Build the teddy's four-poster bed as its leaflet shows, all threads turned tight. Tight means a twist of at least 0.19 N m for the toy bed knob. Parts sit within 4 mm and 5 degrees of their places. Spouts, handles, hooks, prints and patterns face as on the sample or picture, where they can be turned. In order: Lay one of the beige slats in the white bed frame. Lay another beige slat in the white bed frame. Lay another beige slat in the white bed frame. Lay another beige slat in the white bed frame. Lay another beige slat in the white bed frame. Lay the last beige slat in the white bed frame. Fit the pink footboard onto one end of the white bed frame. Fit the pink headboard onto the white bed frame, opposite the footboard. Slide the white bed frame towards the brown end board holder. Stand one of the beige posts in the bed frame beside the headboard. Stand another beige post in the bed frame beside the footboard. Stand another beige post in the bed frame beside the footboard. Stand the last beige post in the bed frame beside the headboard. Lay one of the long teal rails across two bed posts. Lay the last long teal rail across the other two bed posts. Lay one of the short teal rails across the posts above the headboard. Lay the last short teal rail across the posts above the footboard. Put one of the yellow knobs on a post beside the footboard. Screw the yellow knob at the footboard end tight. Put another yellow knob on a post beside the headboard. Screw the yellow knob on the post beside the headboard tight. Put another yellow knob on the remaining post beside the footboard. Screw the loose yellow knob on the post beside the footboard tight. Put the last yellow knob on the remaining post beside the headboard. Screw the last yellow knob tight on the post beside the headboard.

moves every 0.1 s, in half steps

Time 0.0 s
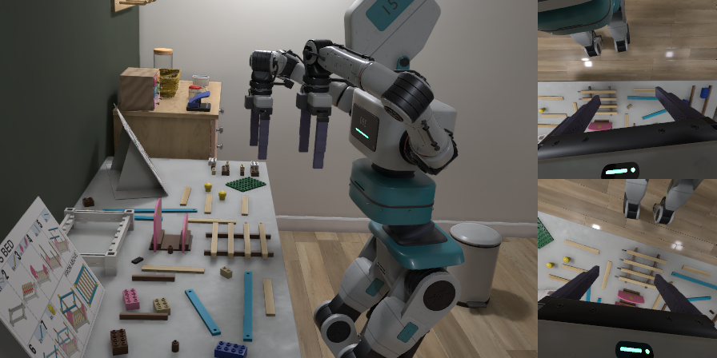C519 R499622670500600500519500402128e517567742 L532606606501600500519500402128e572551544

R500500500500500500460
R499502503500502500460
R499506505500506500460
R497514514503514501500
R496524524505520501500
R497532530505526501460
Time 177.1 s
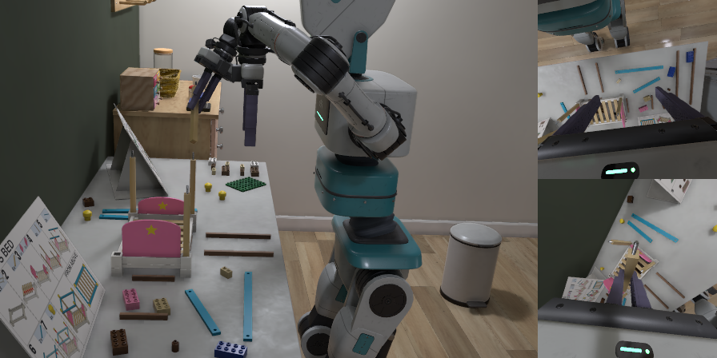C519 R450595677457587474574550545015e524555752 L493588585501600500507500400128e525534518

B497500520
R501498497 L503500498 B498500535
B500500549
B501500559
B501500567
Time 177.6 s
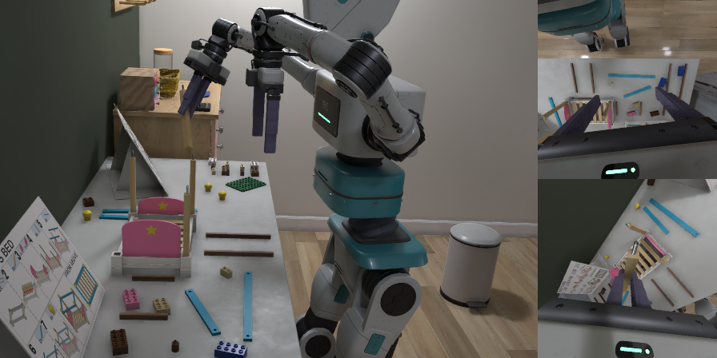C519 R444594655462587467566550556015e507555744 L503588572501600500523500403128e542534512

R502498499 B500500571
Re502492499 B500500571
B500500567
B500500560
L500500500 B500500551
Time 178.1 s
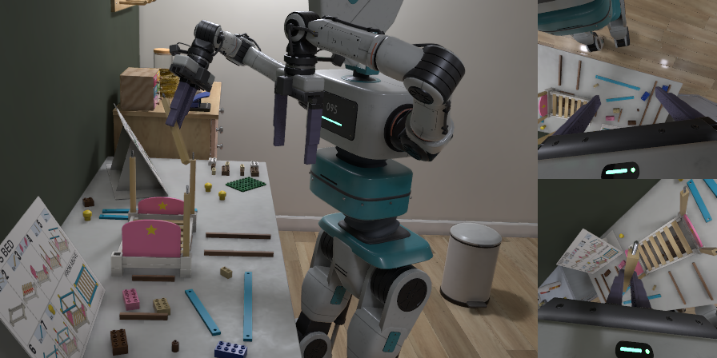C519 R442594621471587459550550571015e480554722 L519588555501600500546500411128e573534507

B500500539
B500500524
R499500503
R499500505 L498500504
hold
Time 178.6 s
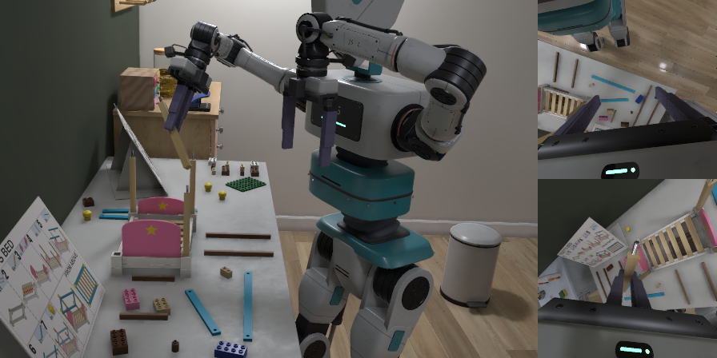C519 R442594614474586457545550574015e473554714 L523588552501600500552500414128e583534507

R500500500 L500500500
hold
hold
hold
hold
R496500505502498503500
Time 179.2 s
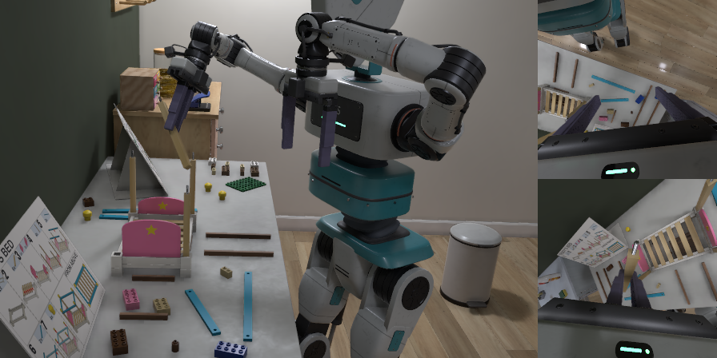C519 R442594614474586457545550574015e473554715 L524588552501600500552500414128e582534507

R490500511504496507500
R479500512509494511500
R468500510515492517500
R460500499520490521500
R452500487522488524500
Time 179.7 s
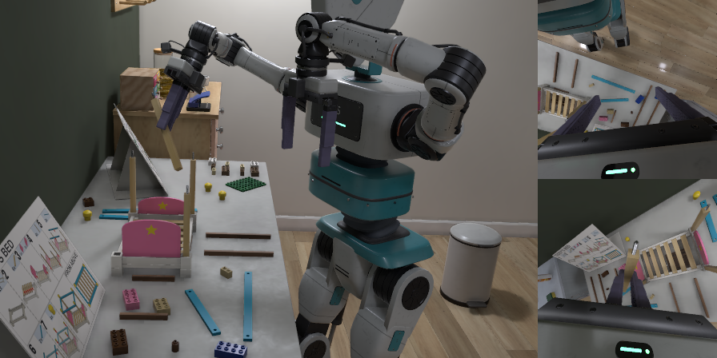C519 R436594616466587465534547582015e472553712 L524588552501600500552500414128e582534507

R447498478524486525500
R446498472524486525500
R446500469524488525500
R446498469523488523500e488474442
R446496469523488523500
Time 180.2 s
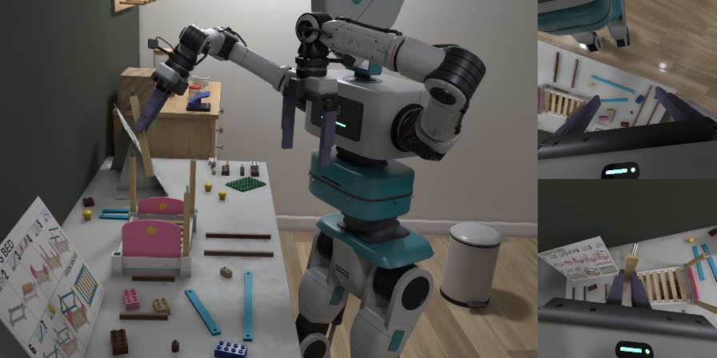C519 R421594609450584479514531594015e468546696 L524588552501600500552500414128e582534507

R448496468523486526500
R449502470523486523500
R453506472522488522500
R464524475519490519500
R476546480514492515500
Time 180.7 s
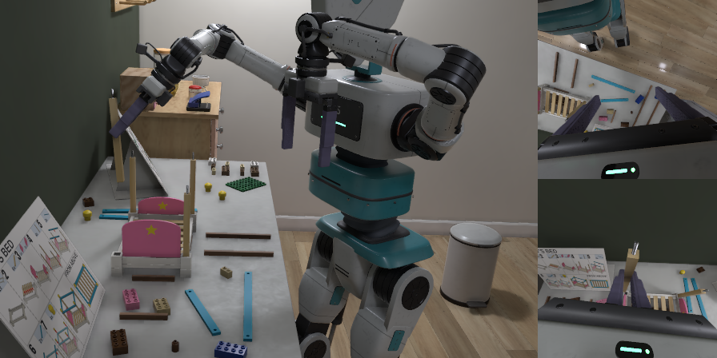C519 R408596601435576490498512599015e465544682 L524588552501600500552500414128e582534507

R488572484511494510500e490518471
R500592488509496506500e489524474
R505600490506498506500
R508602490505498504500
R506600491505498504500
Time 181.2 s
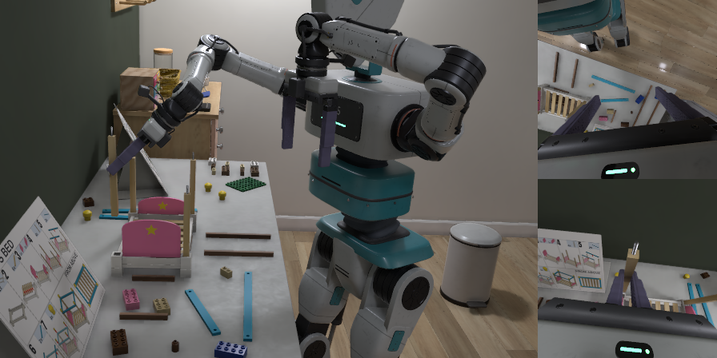C519 R408620597430572493495504600015e462552674 L524588552501600500552500414128e582534507

R506598494507498503500
R506584494e491536470
R504566495501500502500e495524477
R502542496
R502524499
